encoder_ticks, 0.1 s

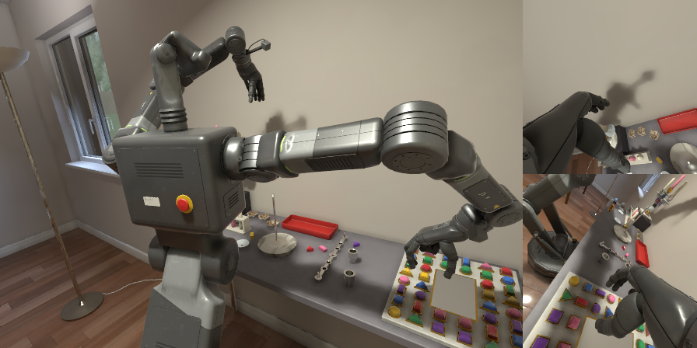R joints 55 113 -101 77 153 -73 -131, 105 -626 142, 1 0 -100, 39 92 0, 60, tips 15 9 124, 24 84 125, 6 84 125, -10 40 66, -22 39 59. L joints 128 4 -77 75 88 -103 71, 418 -66 592, 0 0 -100, -100 0 0, 96, tips 15 12 123, 21 -106 124, 4 -106 125, -13 -107 122, -28 -104 102. Torso joints 375. Base. Camera -577 -461 608, 89 36 -29, 35 -93 -9
2670,3328,903,2922,3793,1222,562,60,15,9,124,24,84,125,6,84,125,-10,40,66,-22,39,59,3508,2092,1177,2905,3046,872,2860,96,15,12,123,21,-106,124,4,-106,125,-13,-107,122,-28,-104,102,375,0,0,2048

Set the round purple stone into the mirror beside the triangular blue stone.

done
